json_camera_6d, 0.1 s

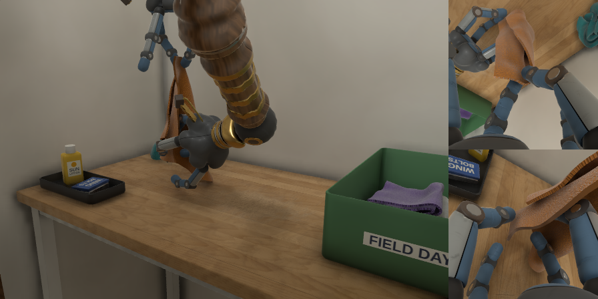R -122 6 926, -64 20 74, 76 5 65, 40, tips 0 -29 179, 35 0 179, 0 30 179, -65 0 179. L -106 -217 903, 6 94 35, -86 -13 50, 2, tips 0 10 179, 129 0 171, 0 -12 181, -116 0 177. Base. Camera 339, 0 -97 -25
{"right": {"position": [-0.122, 0.006, 0.926], "rotation": [-0.091, -0.979, 0.184, 0.761, 0.051, 0.647], "gripper": 0.040, "thumb": [0.000, -0.029, 0.179], "index": [0.035, 0.000, 0.179], "middle": [0.000, 0.030, 0.179], "ring": [-0.065, 0.000, 0.179]}, "left": {"position": [-0.106, -0.217, 0.903], "rotation": [-0.511, 0.328, -0.794, -0.857, -0.130, 0.498], "gripper": 0.002, "thumb": [0.000, 0.010, 0.179], "index": [0.129, 0.000, 0.171], "middle": [0.000, -0.012, 0.181], "ring": [-0.116, 0.000, 0.177]}, "base": [0.000, 0.000, 0.000]}

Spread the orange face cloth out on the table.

{"right": {"position": [-0.123, 0.006, 0.927], "rotation": [-0.091, -0.979, 0.184, 0.761, 0.051, 0.647], "gripper": 0.039, "thumb": [0.000, -0.029, 0.179], "index": [0.036, 0.000, 0.179], "middle": [0.000, 0.030, 0.179], "ring": [-0.064, 0.000, 0.179]}, "left": {"position": [-0.106, -0.217, 0.903], "rotation": [-0.511, 0.328, -0.794, -0.857, -0.130, 0.498], "gripper": 0.000, "thumb": [0.000, 0.002, 0.175], "index": [0.129, 0.000, 0.171], "middle": [0.000, 0.002, 0.173], "ring": [-0.116, 0.000, 0.177]}, "base": [0.000, 0.000, 0.000]}
